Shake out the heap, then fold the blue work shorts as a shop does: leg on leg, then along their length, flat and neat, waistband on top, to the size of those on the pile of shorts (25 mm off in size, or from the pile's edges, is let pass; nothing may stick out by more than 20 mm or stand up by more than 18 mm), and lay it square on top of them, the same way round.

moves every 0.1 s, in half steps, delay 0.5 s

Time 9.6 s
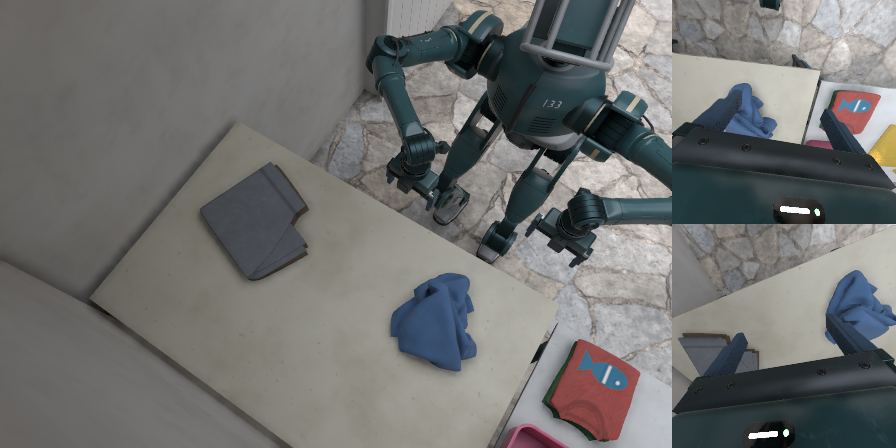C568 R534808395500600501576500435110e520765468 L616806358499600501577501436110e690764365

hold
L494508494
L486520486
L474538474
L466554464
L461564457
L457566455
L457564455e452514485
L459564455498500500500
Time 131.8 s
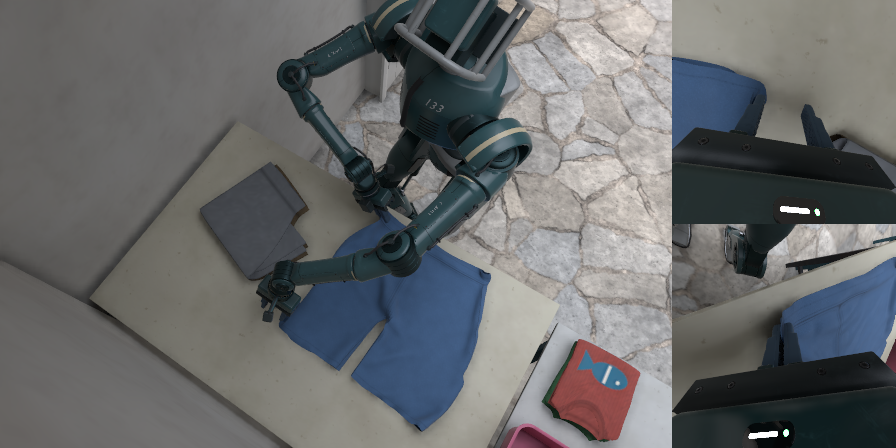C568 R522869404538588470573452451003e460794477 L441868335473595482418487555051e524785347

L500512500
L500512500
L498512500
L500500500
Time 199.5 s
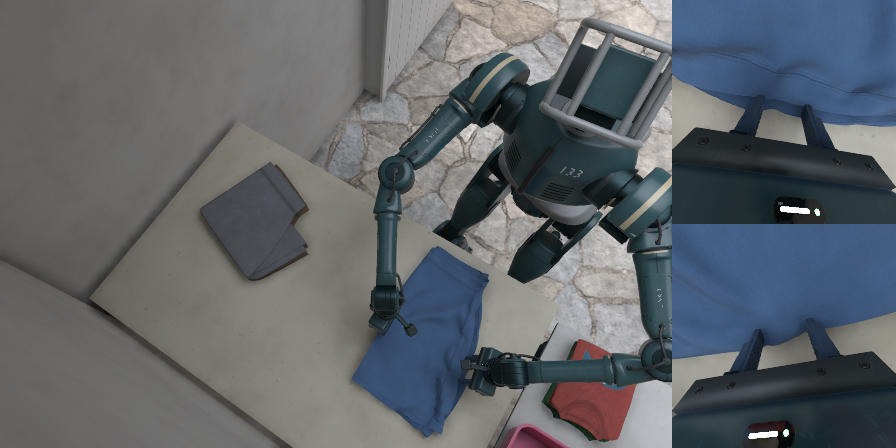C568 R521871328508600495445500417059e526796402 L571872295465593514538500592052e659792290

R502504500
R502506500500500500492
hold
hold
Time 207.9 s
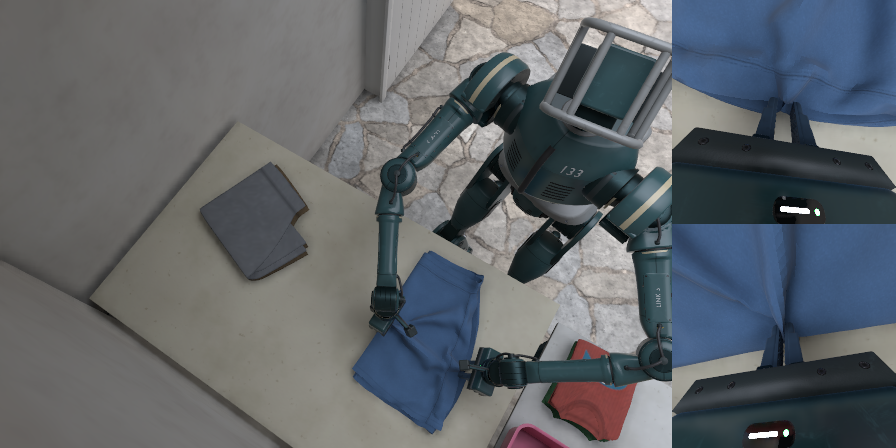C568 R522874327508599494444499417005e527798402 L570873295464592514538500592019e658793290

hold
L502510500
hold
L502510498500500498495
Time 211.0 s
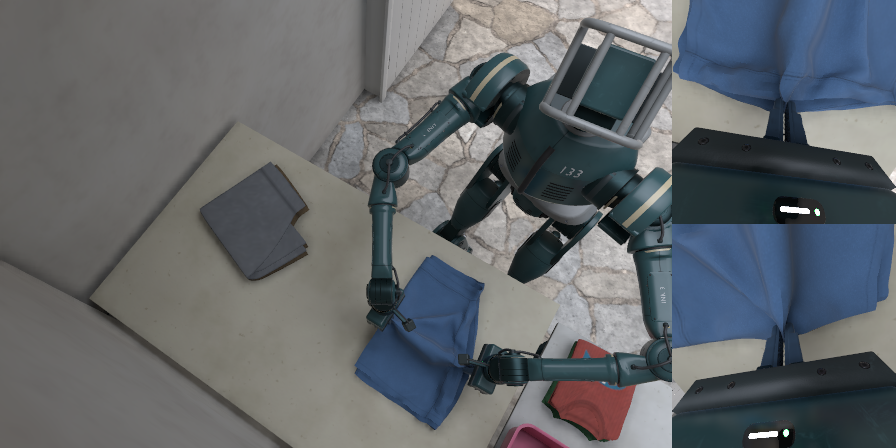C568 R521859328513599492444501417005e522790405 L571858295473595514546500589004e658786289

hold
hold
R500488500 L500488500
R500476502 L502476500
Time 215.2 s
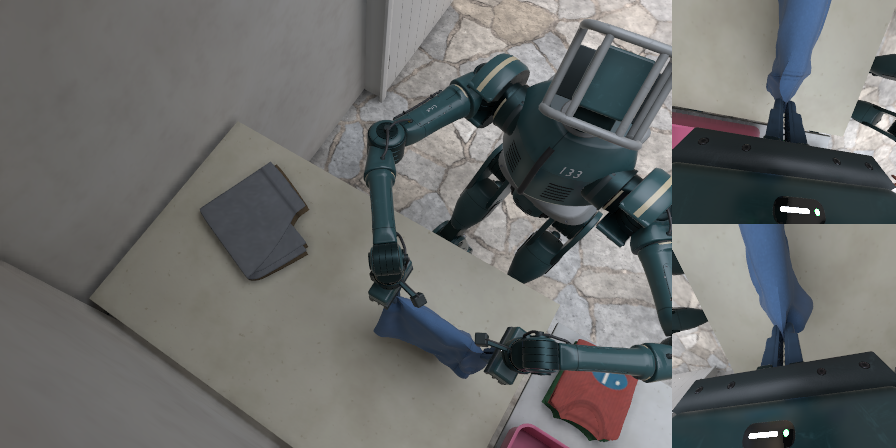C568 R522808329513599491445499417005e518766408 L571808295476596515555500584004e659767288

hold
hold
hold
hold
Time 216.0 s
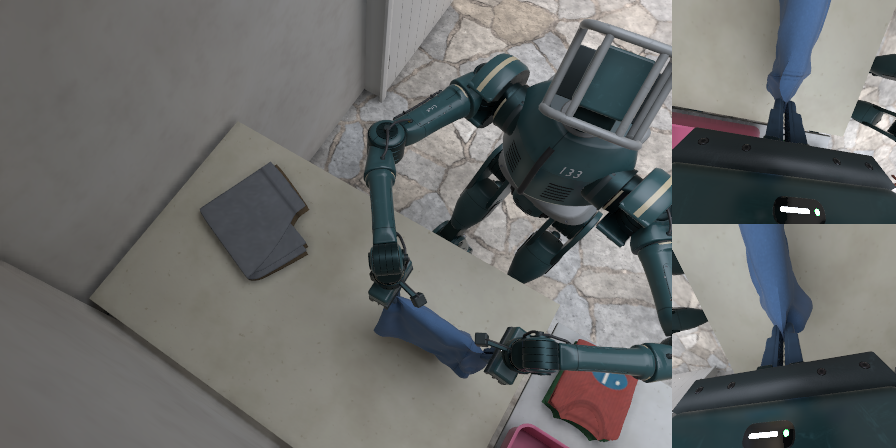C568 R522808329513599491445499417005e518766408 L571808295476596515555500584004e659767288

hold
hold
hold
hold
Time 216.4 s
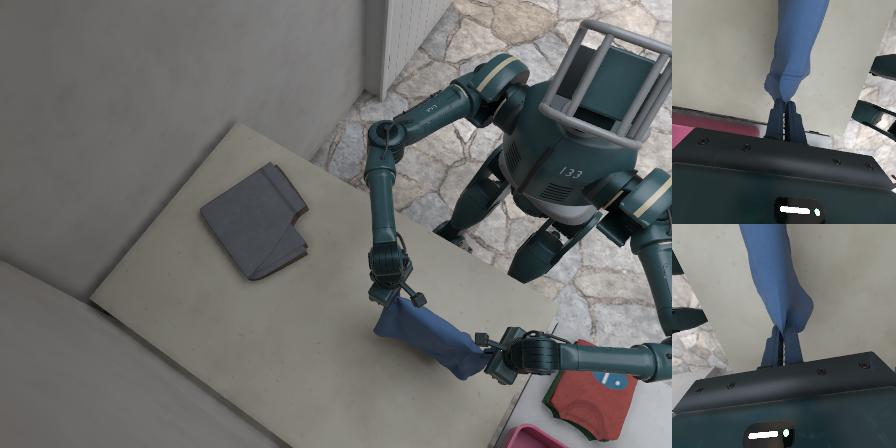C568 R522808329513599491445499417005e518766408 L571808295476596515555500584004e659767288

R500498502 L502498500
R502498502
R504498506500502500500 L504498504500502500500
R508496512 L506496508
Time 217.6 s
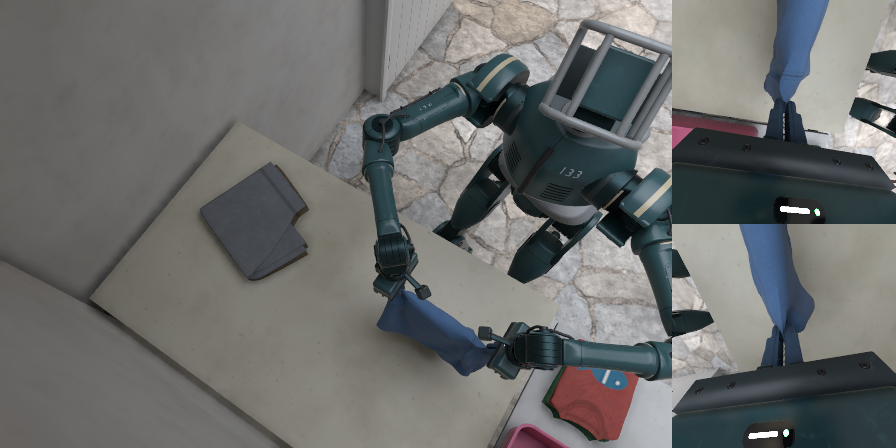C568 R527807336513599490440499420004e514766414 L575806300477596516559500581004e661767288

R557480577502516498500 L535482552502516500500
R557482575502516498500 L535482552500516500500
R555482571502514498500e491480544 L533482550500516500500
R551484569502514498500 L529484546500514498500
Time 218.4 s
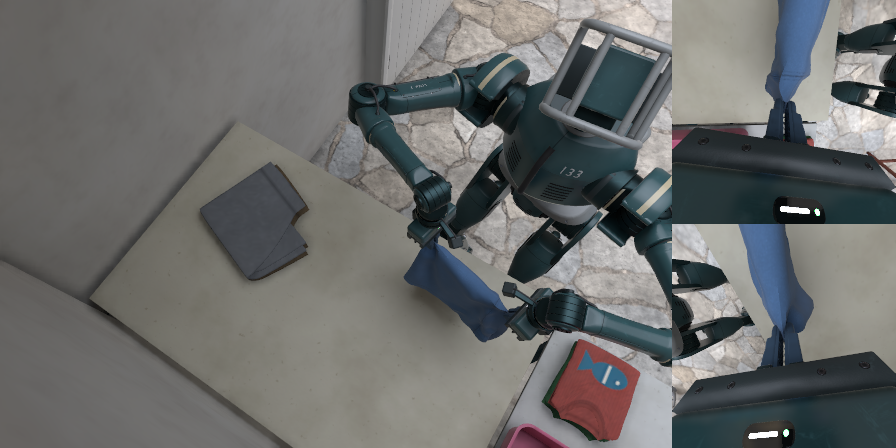C568 R547800363511599488426500433004e507762434 L587800319481596520574501567004e669764289

R516494522502506498500 L510494516
R510496514 L506496508500504500500
R506496506 L504498504
R504498504
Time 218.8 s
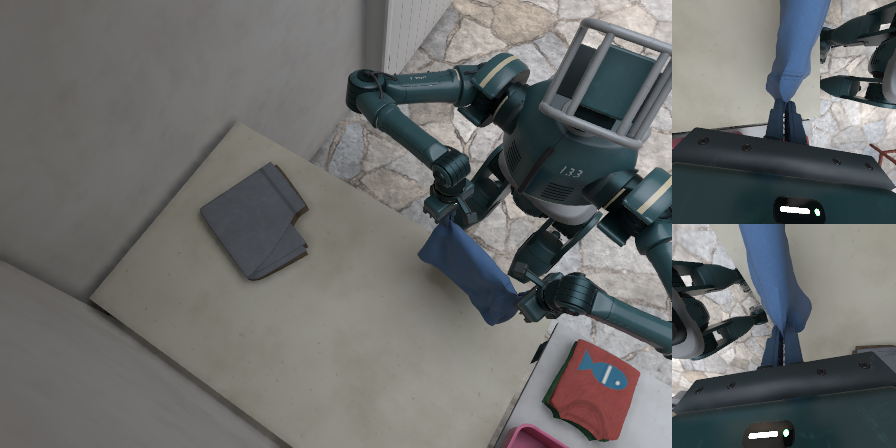C568 R556798375509599487421499439004e506759440 L593797327483596522580500560004e670763290

hold
hold
hold
hold
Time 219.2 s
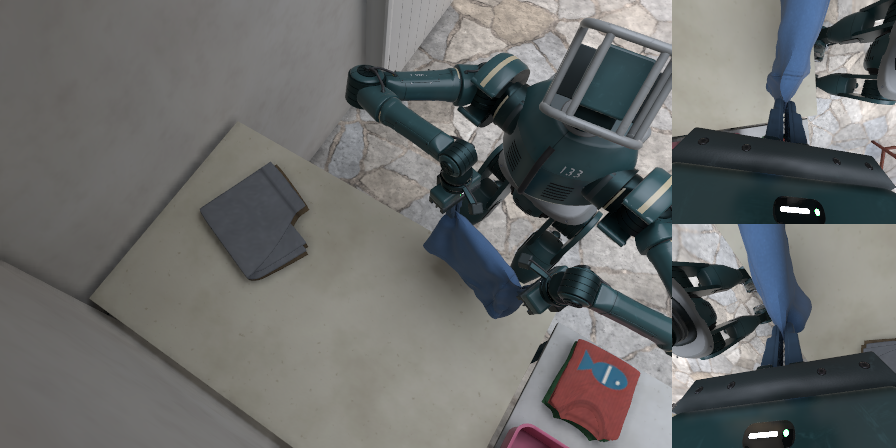C568 R558797377510599487419501441004e506758441 L594797329484596523581500559004e670763290

hold
hold
hold
hold
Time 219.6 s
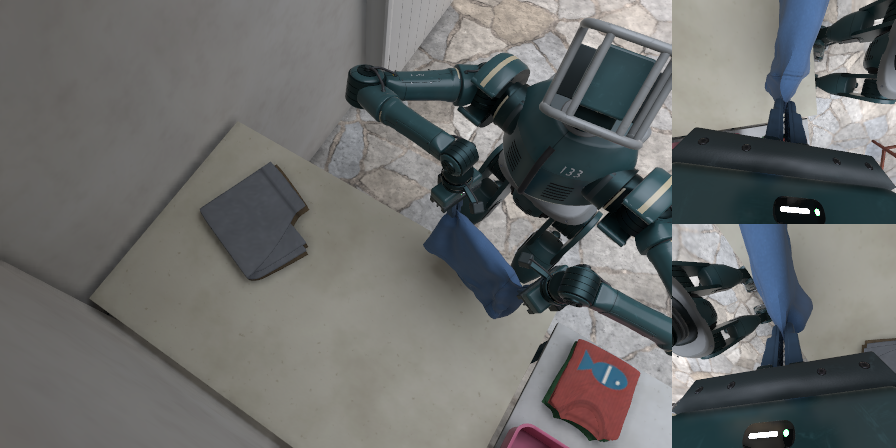C568 R558797377510599488419501441004e506758441 L594797329484596523581500559004e670763290

hold
hold
hold
hold
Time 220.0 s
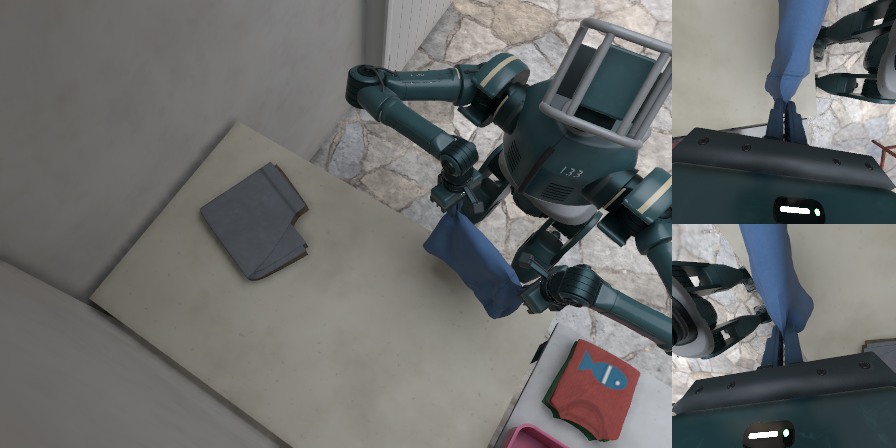C568 R558797377510599488419501441004e506758441 L594797329484596523581500559004e670763290

hold
hold
hold
B500499500
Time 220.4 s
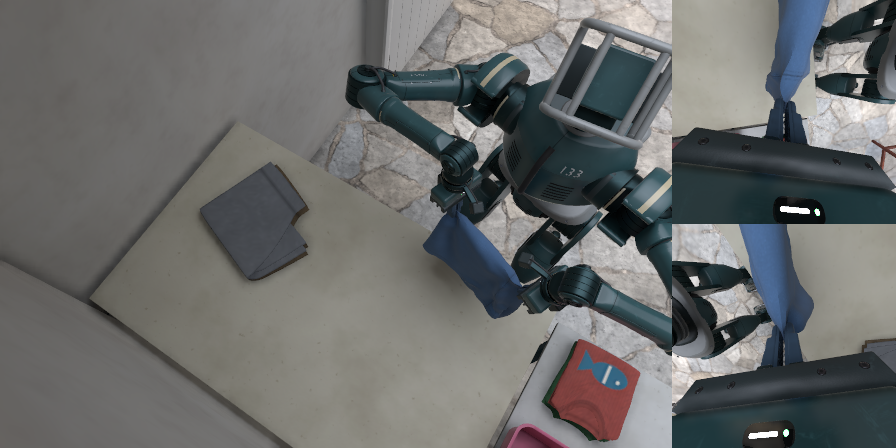C568 R558797377510599488419501441004e506758441 L594797329484596523581500559004e670763290

B501496500
B502492500
B503487500
B505483500
B506478500
B507474500
B507471500
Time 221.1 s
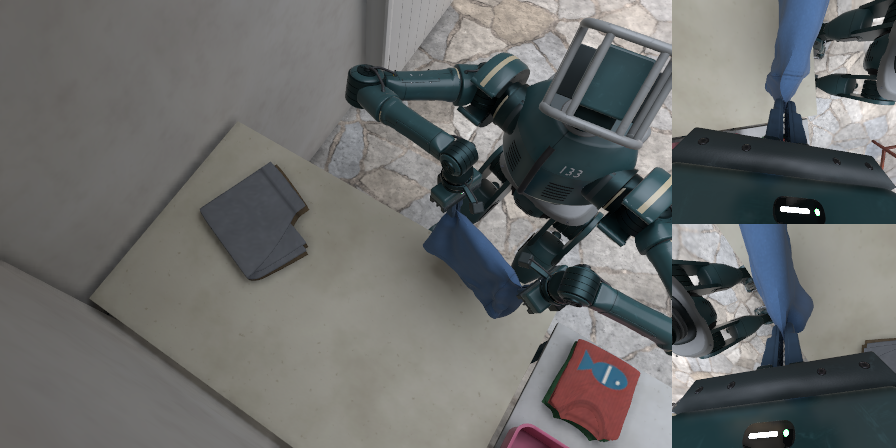C568 R558797378510599488419501441004e505758442 L593797329483596523581500559004e669763291

B508469500
B509466500
B510463501
B510462501
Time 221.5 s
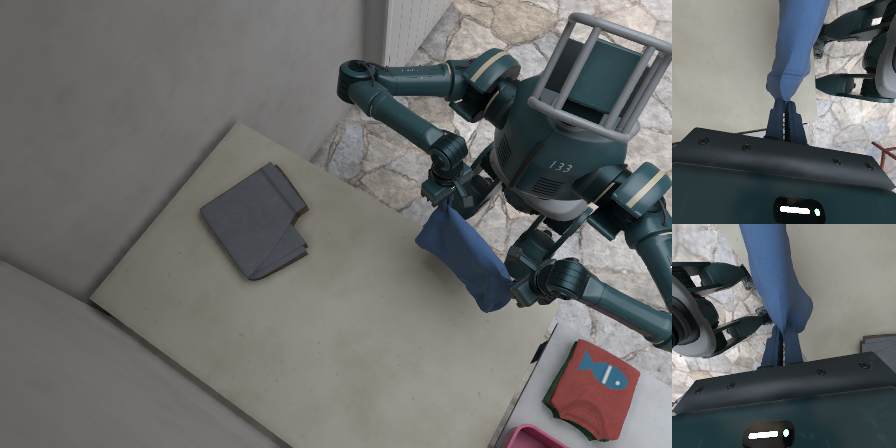C568 R551797382510599488419501441004e497758447 L586797334483596523581500559004e662763296

B510461500
B510461500
B510461500
B510462500
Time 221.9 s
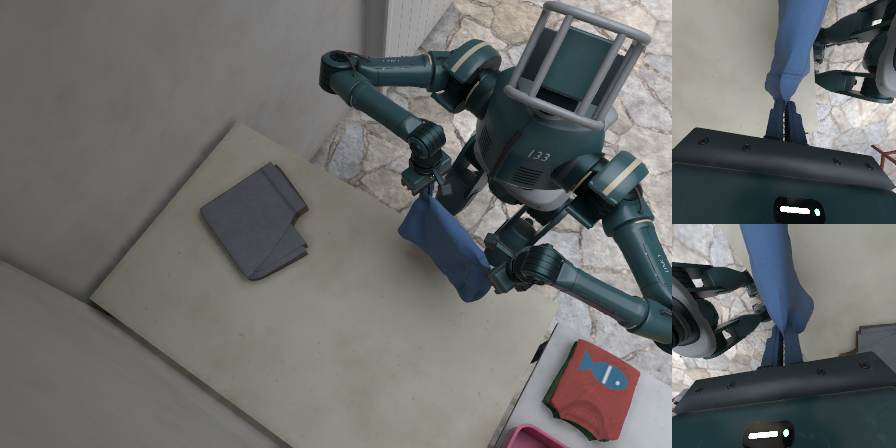C568 R537797391510599488419501441004e485758455 L573797343484596523581500559004e650763304

B510463500
B509465500
B508468500
B507471500
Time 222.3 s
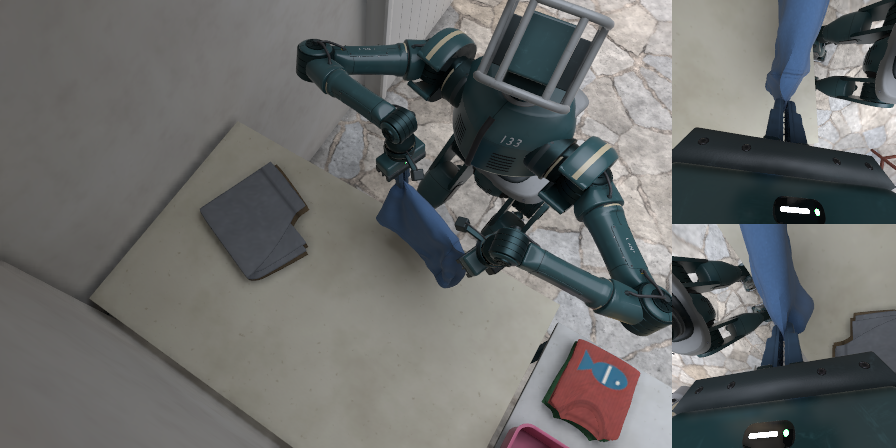C568 R525797399510599488420501441004e471758464 L561797351484596523581500559004e636763313

B507474500
B506478500
B505482500
B503486501
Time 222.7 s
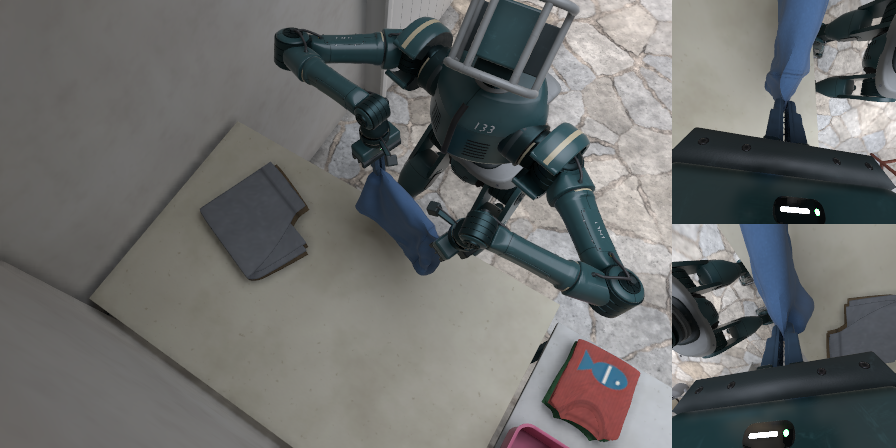C568 R512797408510599488420501441004e459758473 L547797360484596522581500559004e623763322

B502491500
B501495500
hold
hold
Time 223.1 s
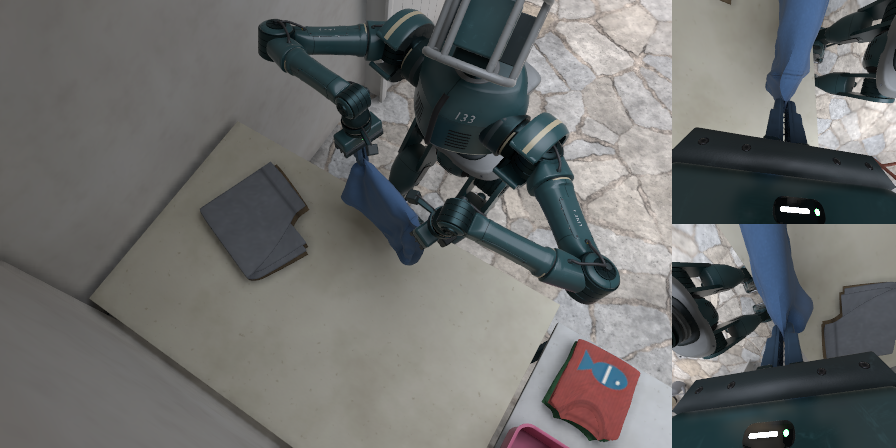C568 R502797415510599488420501441004e450758478 L538797366484596522581500559004e614763327

hold
hold
hold
R500500500
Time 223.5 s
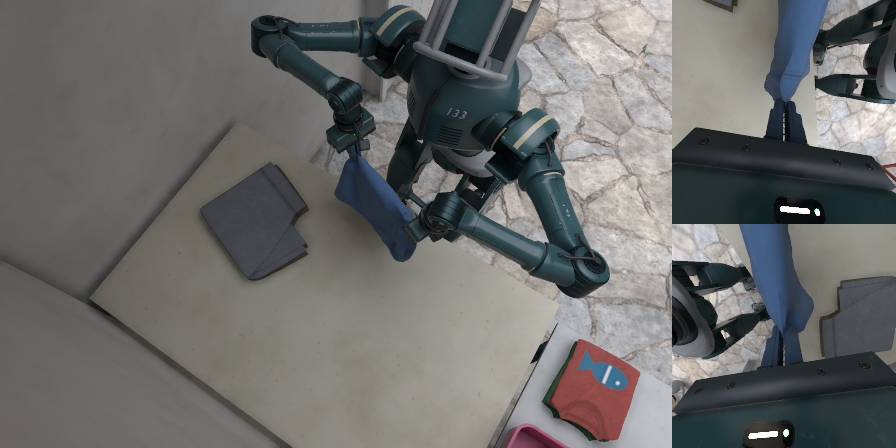C568 R500797416510599488420501441004e448758480 L535797368484596522581500559004e612763329

hold
hold
hold
hold
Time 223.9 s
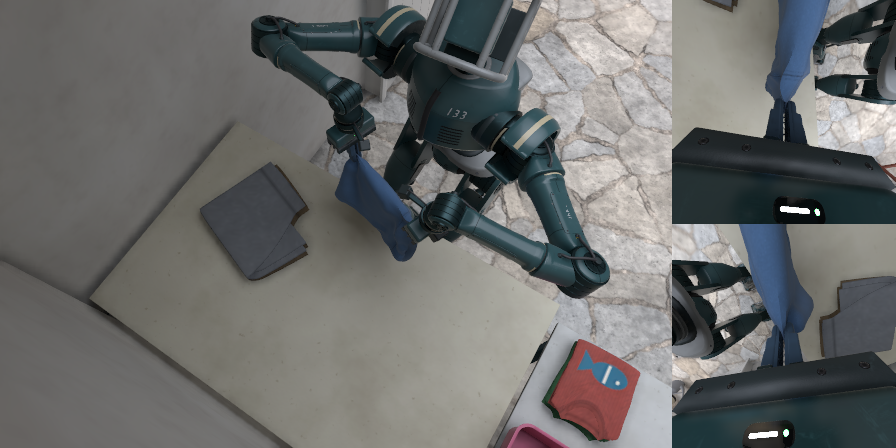C568 R500797416510599488420501441004e448758480 L536797368483596523581500559004e613763329

hold
hold
hold
hold
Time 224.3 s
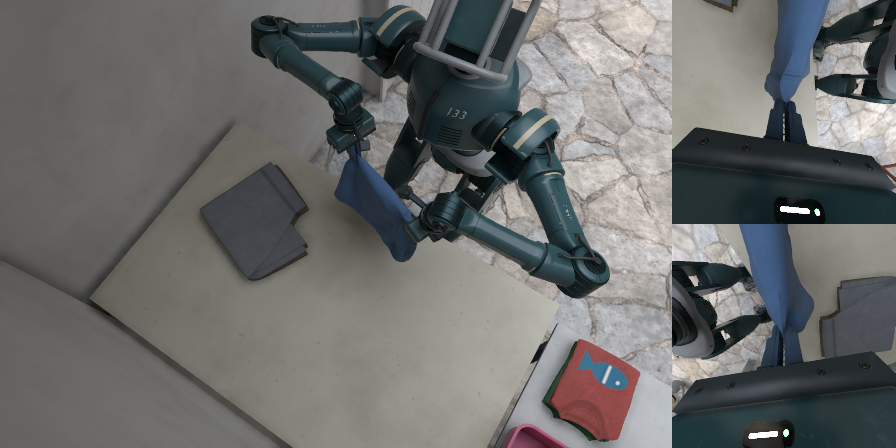C568 R500797416510599488420501441004e448758480 L536797368484596523581500559004e612763329

hold
hold
B501496500
B503489500
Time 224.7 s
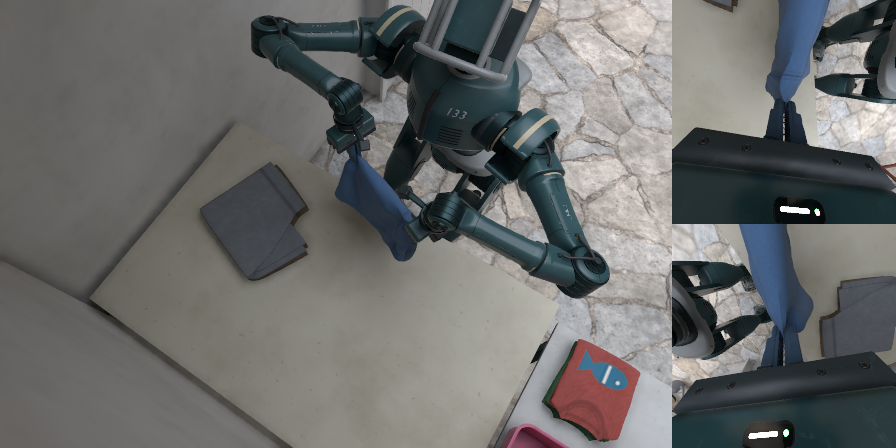C568 R500797416510599488420501441004e448758480 L536797368483596523581500559004e612763329

B506480500
B507475500
B507475501
B505481501
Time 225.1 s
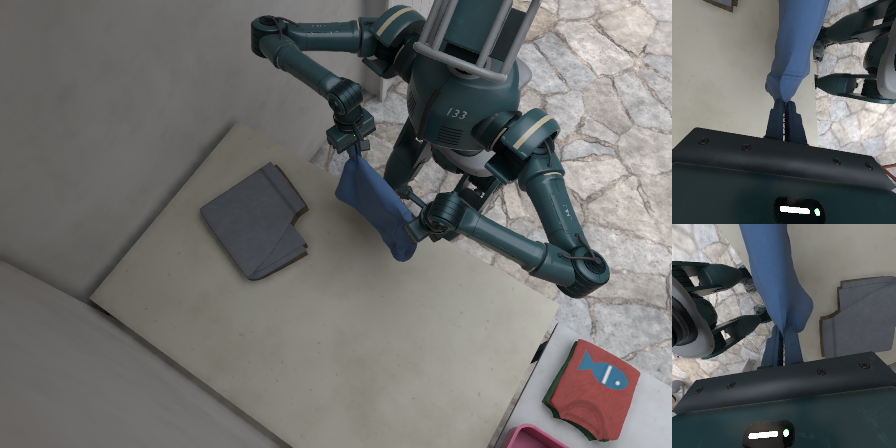C568 R500797416510599488420501441004e448758480 L536797368483596523581500559004e612763329

B503490500
hold
B500500500
B500499500
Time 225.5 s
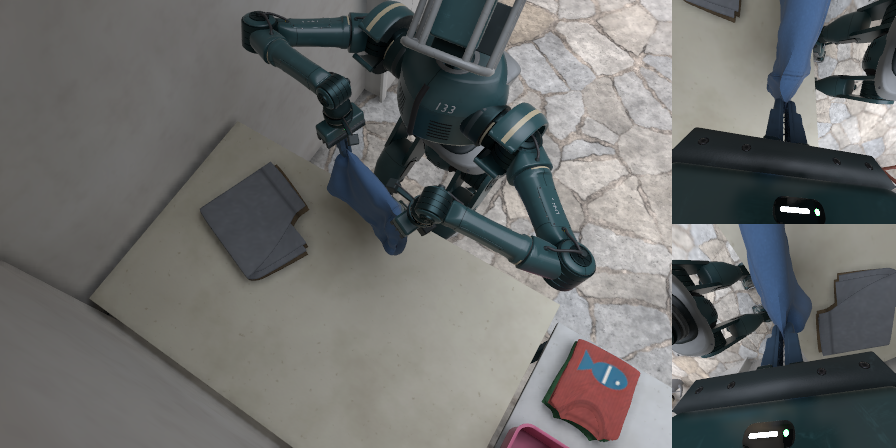C568 R492797421510599488420501441004e440758485 L527797373484596522581500559004e604763334

B501497500
B501496500
B501495500
B502494500
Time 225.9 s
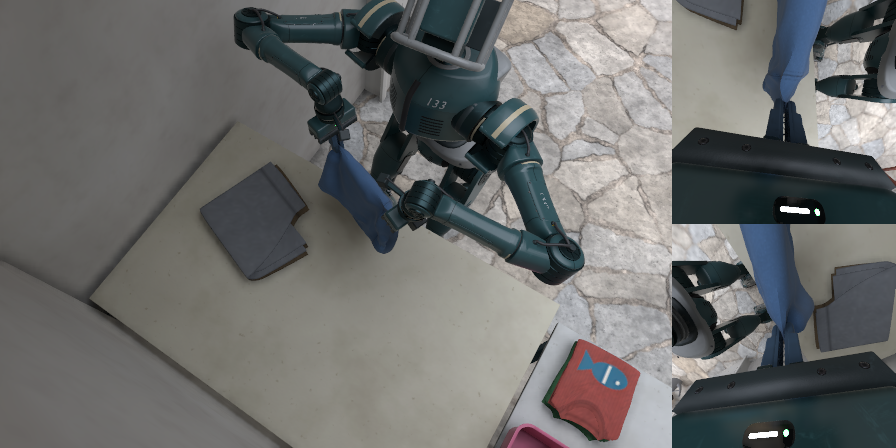C568 R490797423510599488420501440004e437758486 L525797374483596523581500559004e602763336

B502493500
B502493500
B502492500
B503492501
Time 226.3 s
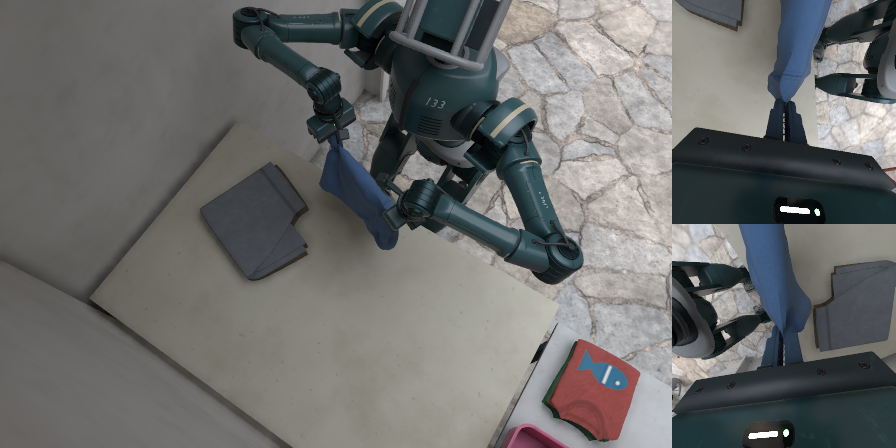C568 R488797424510599488420501440004e436758487 L524797375483596523581500559004e601763336

B503491501
B503491500
B502490500
B502490500
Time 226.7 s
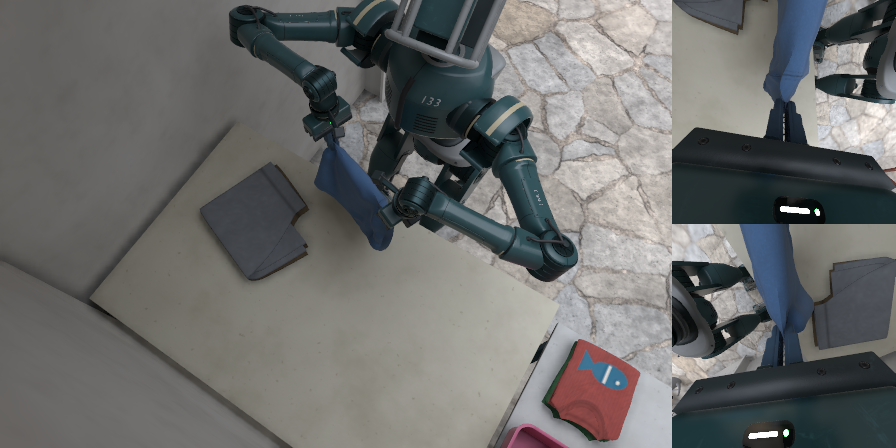C568 R486797425510599488420501440004e433758489 L521797377483596523581500559004e598763338

B503489500
B503489500
B503489500
B503490500
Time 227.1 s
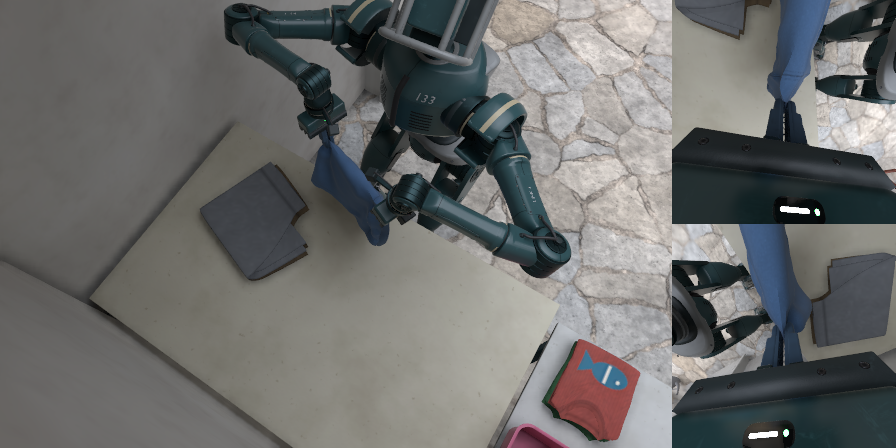C568 R482797428510599488420501440004e430758491 L517797379483596522581500559004e595763340

B503490500
B503490500
B503489500
B503490500
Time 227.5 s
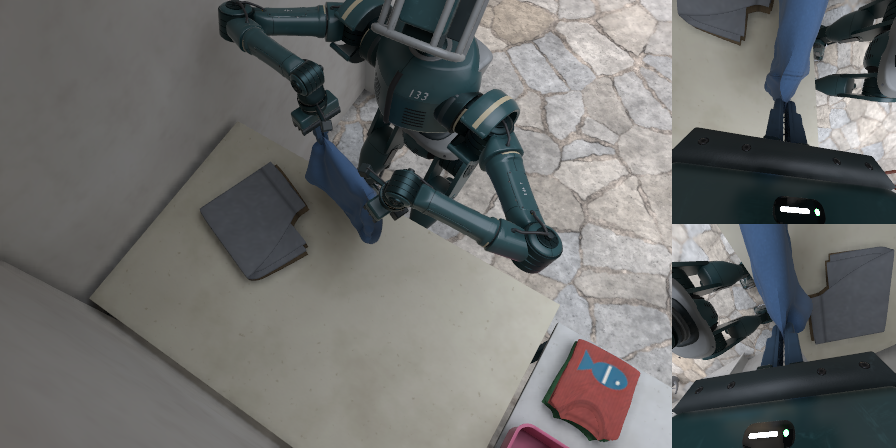C568 R478797430510599488420501440004e426758493 L514797381483596522581500559004e591763343

B503490501
B503491501
B502491500
B502492500
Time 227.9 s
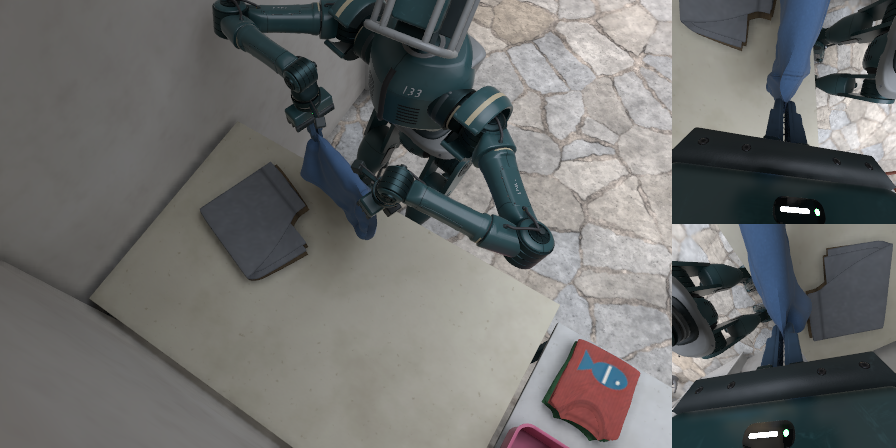C568 R474797432510599488420501440004e422758496 L510797384483596522581500559004e587763345

B502493500
B502494500
B502494500
B502495500
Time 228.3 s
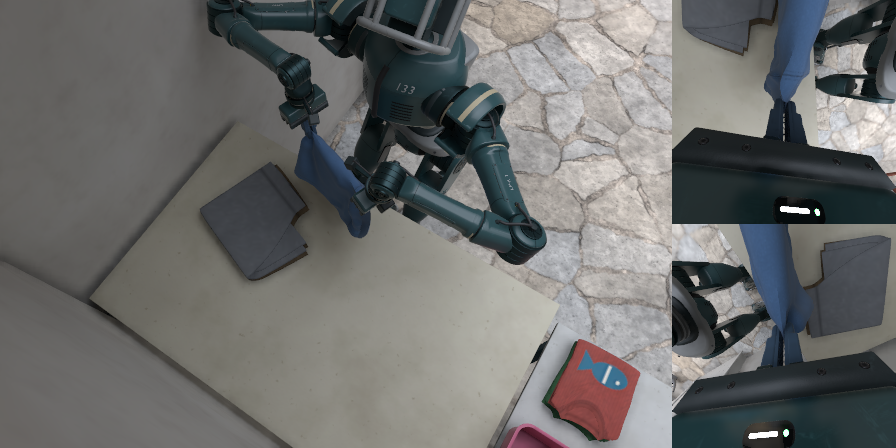C568 R471797434510599488420501440004e419758498 L507797386483596522581500559004e584763347

B501495500
B501497500
B500498500
B500499500
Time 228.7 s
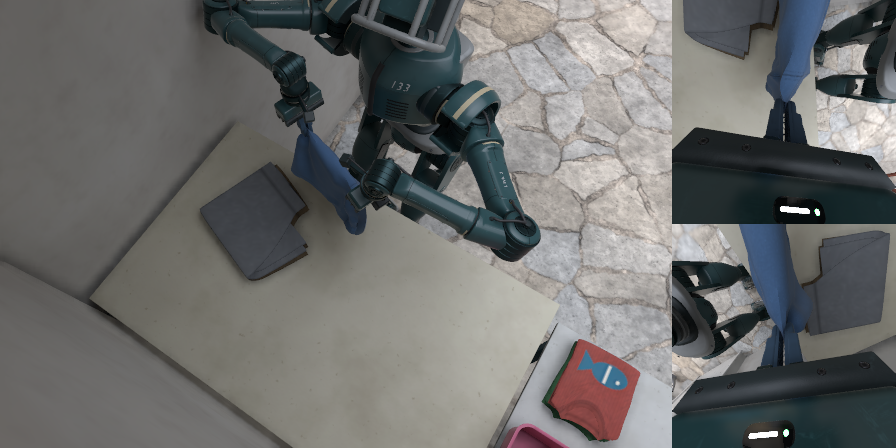C568 R469797436510599488420501440004e416758499 L504797387483596522581500559004e581763349

hold
hold
hold
hold
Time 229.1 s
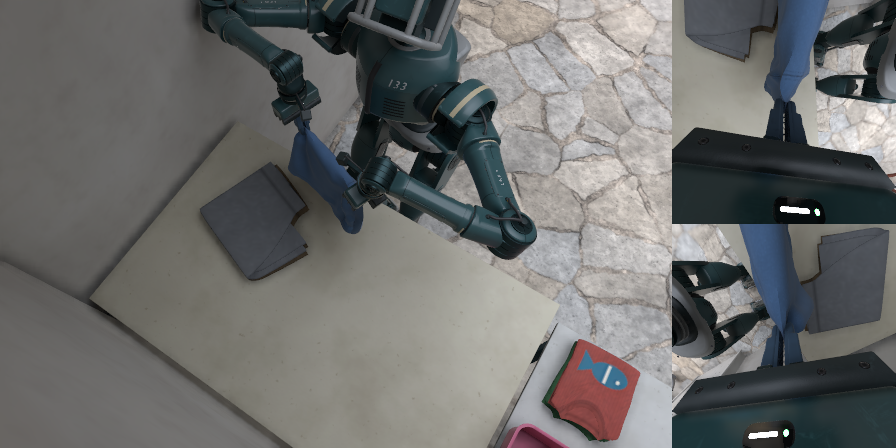C568 R467797437510599488420501440004e415758500 L503797388483596522581500559004e580763350

hold
hold
R500500500
hold
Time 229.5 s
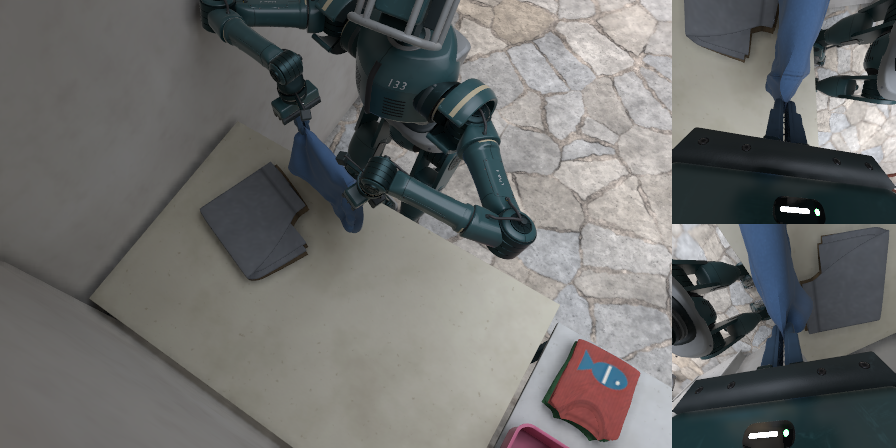C568 R467797437510599488420501440004e415758500 L503797388483596522581500559004e580763350

hold
hold
hold
hold
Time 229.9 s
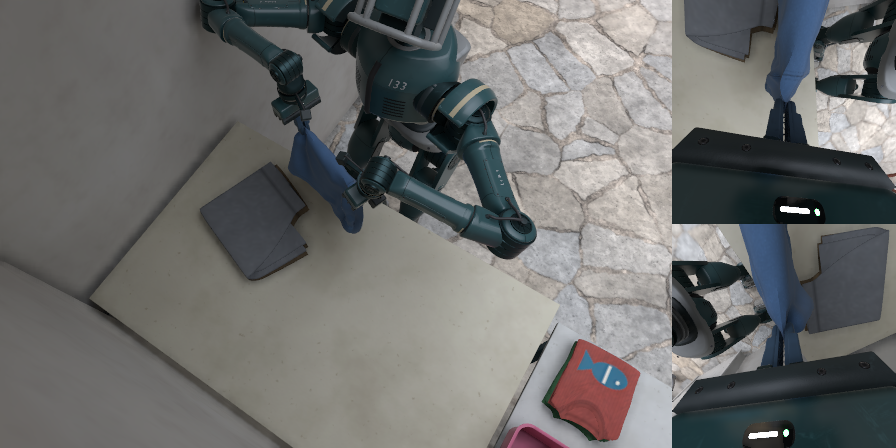C568 R467797437510599488420501440004e415758500 L503797388483596522581500559004e580763350

hold
R500500500
hold
hold
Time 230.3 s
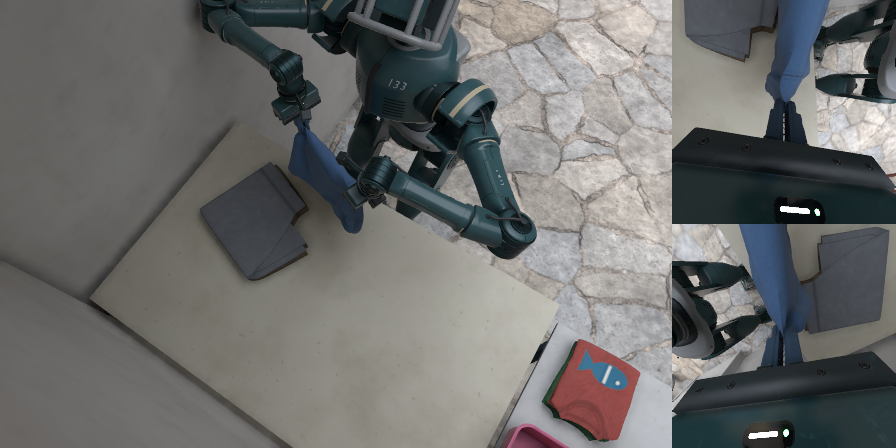C568 R467797437510599488420501440004e415758500 L503797388483596522581500559004e580763350

hold
hold
hold
B500501499
R496498498500498500500 L500500500500498500500 B499503496
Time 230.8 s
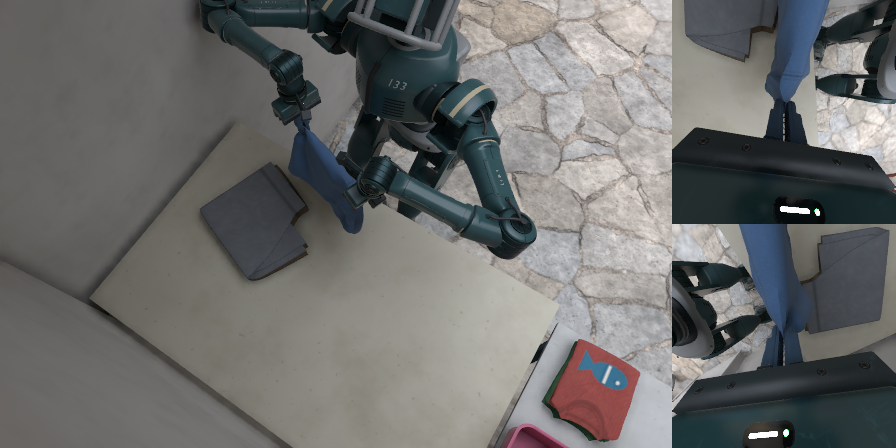C568 R467797437510599488420501440004e415758500 L503797388483596522581500559004e580763350

R494498498500496500500 L500500502500496500500 B498505492
R492498496500494500500 L502500502500496500500 B497508488
R490500496500494500500 L502498502500494500500 B497510484
R488500494500494500500 L500498502500492500500 B496512481
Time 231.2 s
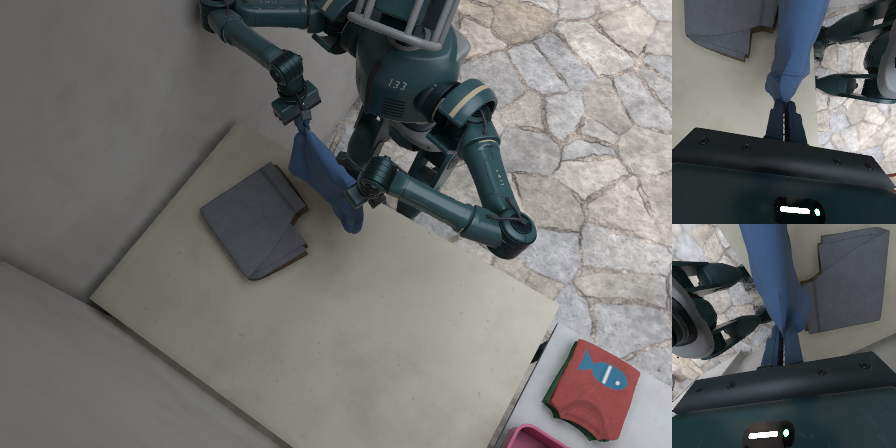C568 R467797437510599488420501440004e415758500 L503797388483596522581500559004e580763350

R486498492500492500500 L500500502500492500500 B495513479
R486498492500492500500 L500500504500492500500 B495514478
R486498494500492500500 L502498504500492500500 B495515478
R486500494500492500500 L500498502500492500500 B496514479
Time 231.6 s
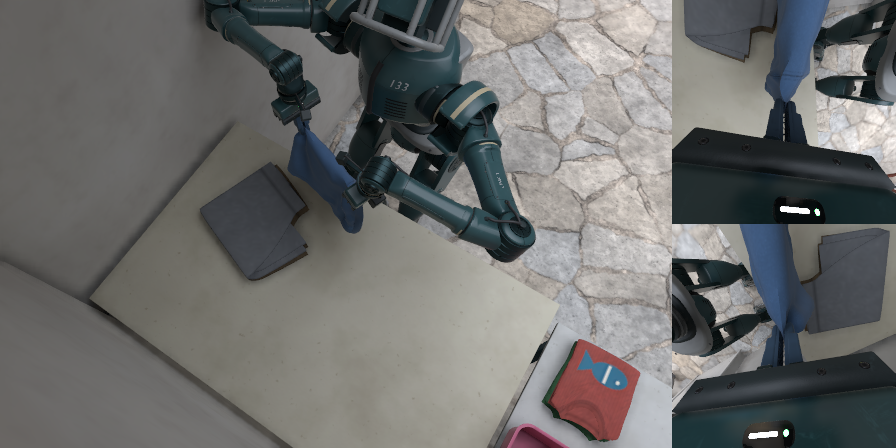C568 R467797437510599488420501440004e418759503 L503797388484596522581500559004e579763347

R486500494500492500500 L500500502500492500500 B496513481
R488500494500494502500 L500500504500494500500 B496511483
R490498496500496502500 L502500504500496500500 B497509486
R494498498500496500500 L502498502500496500500 B498507489
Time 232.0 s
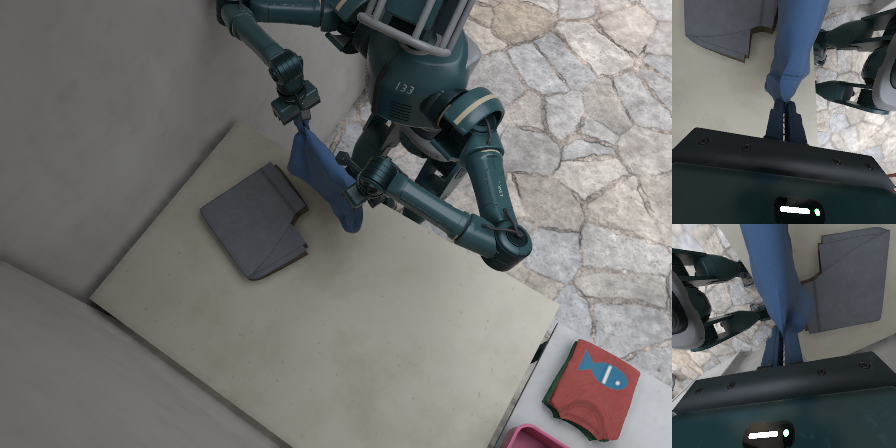C568 R467797437510599488420501440004e425760507 L503797389484596523581500559004e576763342

B499504493
R498500500
hold
hold
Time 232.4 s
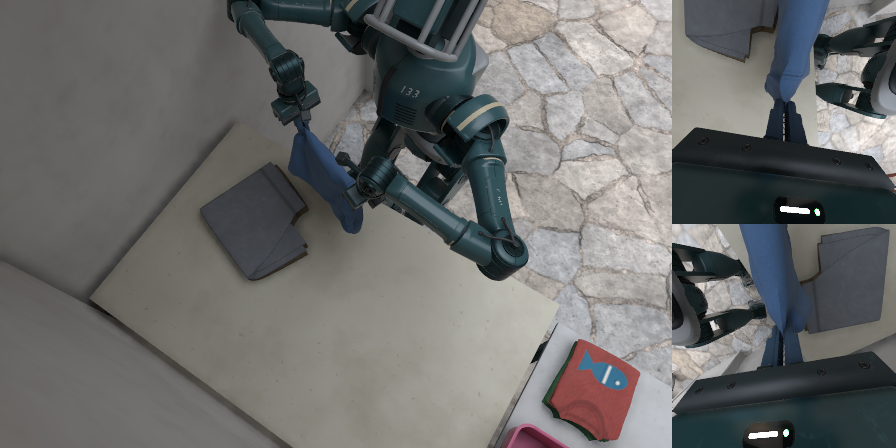C568 R467797437510599488420500440004e431761510 L503797388484596523581500559004e574763337

L500500500
hold
hold
hold
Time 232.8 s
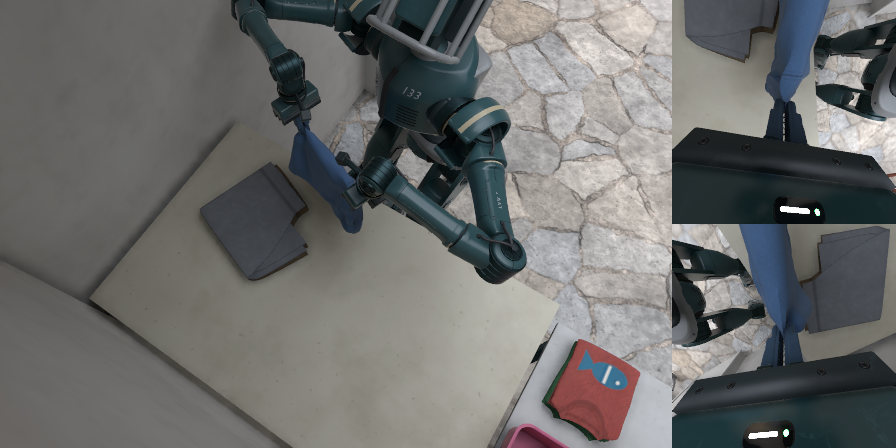C568 R467797437510599488420501440004e433761510 L503797388484596523581500559004e573762336

hold
L500498500
R500498500e502506498 Le498506500
Re502510498 Le496512502
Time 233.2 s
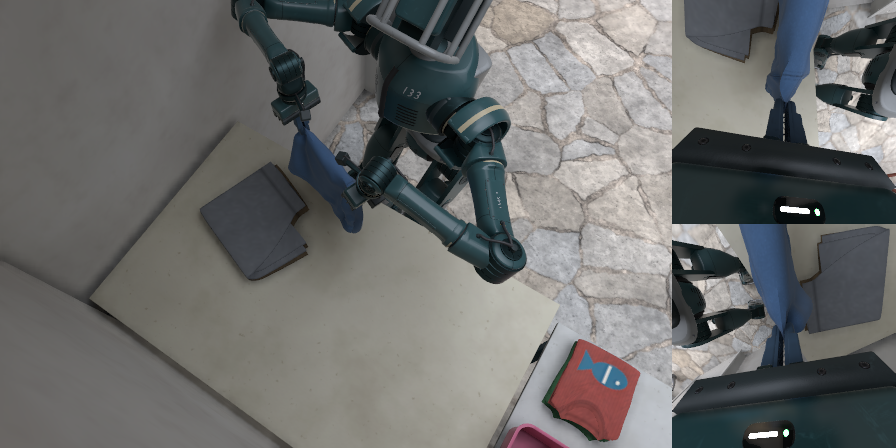C568 R467797437510599488420501440004e433761510 L503797388484596523581500559004e573762336

Re502514496 Le496518502
Re504516496 Le494520502
Re504518496 L500498500e492522502
Re504518494 Le492522504
Re504518494 Le492522504
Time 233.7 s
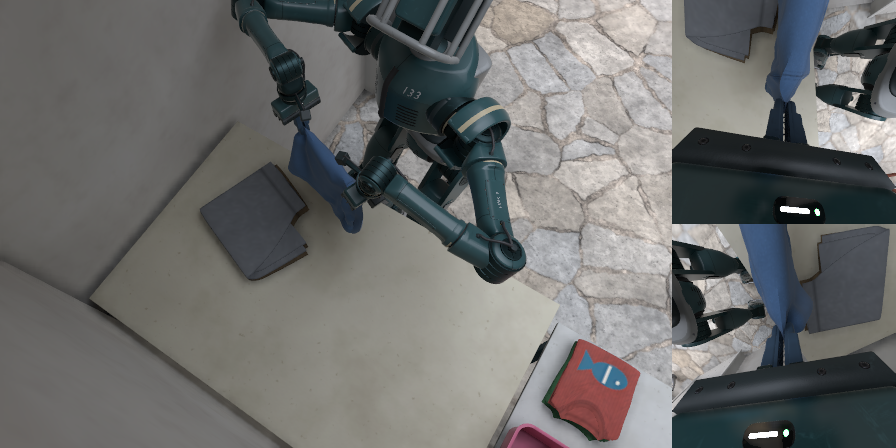C568 R467797437510599488420501440004e433762510 L503797389484596523581500559004e572764337

Re506520494 Le492524504
Re506518496 Le492522504
Re504516496 L500500500e494518504
R500500500 L500500500e496512502
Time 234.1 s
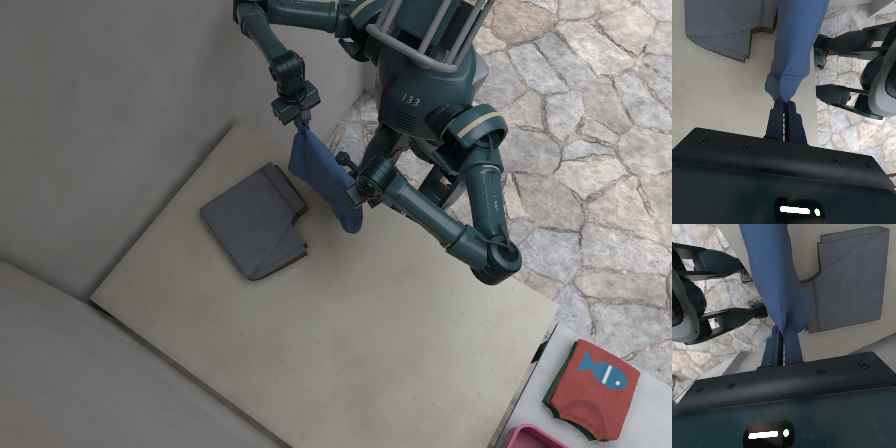C568 R467797437510599488420501440004e434766509 L502797388484596523581500559004e571768337

Le498510500
hold
hold
hold
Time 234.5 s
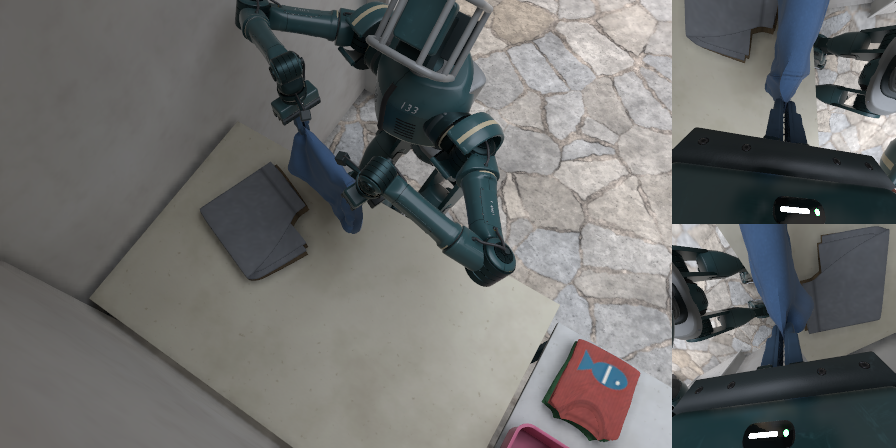C568 R467797437510599488420501440004e435770508 L503797388484596523581500559004e570773338

hold
hold
R500500502
R500500504 L500500502
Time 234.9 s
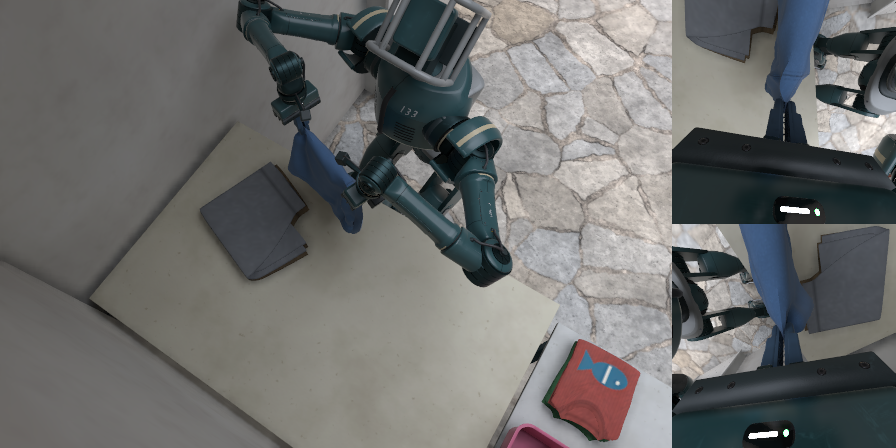C568 R467797437510599488420501440004e435771508 L503797388484596523581500559004e569774338

R496500508502500500500 L496500508
R494500514 L494502514
R490502522504500502500 L490502522
R486502530506500504500 L486502530502500498500
R479502540508500504500e506488534 L481502540
R477502548510502504500e509480546 L477504548502502498500
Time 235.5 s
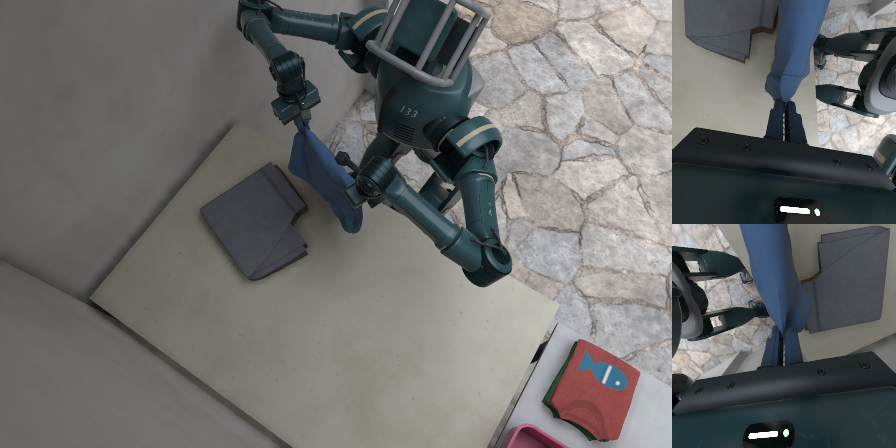C568 R467797438510599488420501440004e435771509 L502797389484596523581500559004e568774338

R475502554510502504500e511480550 L475502552502502498500
R475502554510500504500e511486550 L473502554
R475504554510500504500e511492544 L475504552502500498500
R475502552512500504500e511492540 L477504550
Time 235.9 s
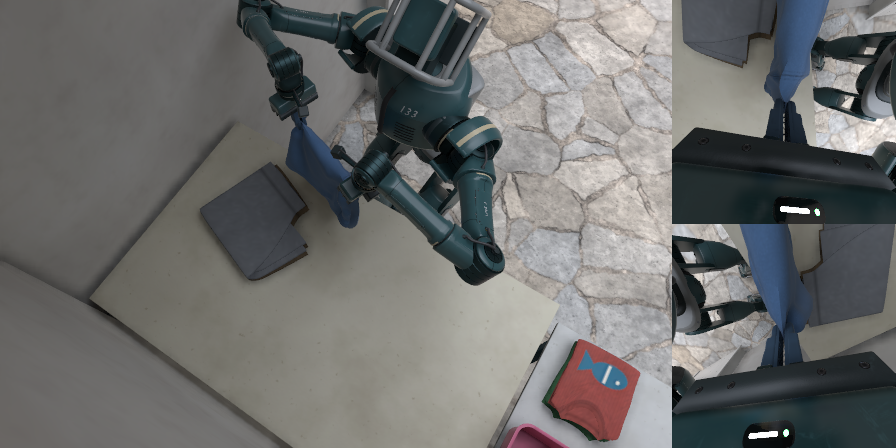C568 R463798445508599493420502440004e435770513 L499797396485596524581498559004e563772339

R479502544510500504500e514486536 L479502542
R484502536508500504500e512490530 L484502536502502498500
R488500526e510494522 L488502526
R490500518504502502500e508494514 L492500516
